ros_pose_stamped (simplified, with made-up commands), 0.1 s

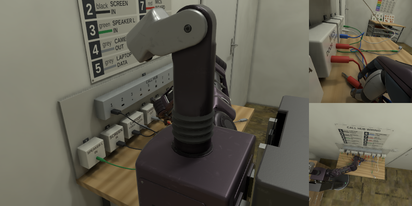R 416 -564 886, 46 -24 -85, -46 -89 0, 15, tips 12 20 104, 13 58 105, 5 37 62, -8 34 56, -18 33 50. Base. Camera -82 302 1422, 51 -76 -40, -84 -54 -5
pose: {position: {x: 0.4156, y: -0.5643, z: 0.8861}, orientation: {x: 0.935, y: -0.229, z: 0.262, w: 0.065}}
gripper: {position: 0.0146}
thumb: {thumb_x: 0.0124, thumb_y: 0.0200, thumb_z: 0.1042}
index: {index_x: 0.0131, index_y: 0.0575, index_z: 0.1049}
middle: {middle_x: 0.0051, middle_y: 0.0370, middle_z: 0.0624}
ring: {ring_x: -0.0082, ring_y: 0.0342, ring_z: 0.0555}
little: {little_x: -0.0179, little_y: 0.0329, little_z: 0.0501}
base: {forward: 0.0000, left: 0.0000, turn_left: 0.000}

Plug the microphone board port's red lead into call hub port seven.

pose: {position: {x: 0.4145, y: -0.5658, z: 0.8764}, orientation: {x: 0.935, y: -0.230, z: 0.261, w: 0.063}}
gripper: {position: 0.0154}
thumb: {thumb_x: 0.0120, thumb_y: 0.0198, thumb_z: 0.1044}
index: {index_x: 0.0120, index_y: 0.0598, index_z: 0.1059}
middle: {middle_x: 0.0058, middle_y: 0.0370, middle_z: 0.0620}
ring: {ring_x: -0.0082, ring_y: 0.0345, ring_z: 0.0555}
little: {little_x: -0.0177, little_y: 0.0327, little_z: 0.0505}
base: {forward: -0.0001, left: -0.0002, turn_left: 0.000}
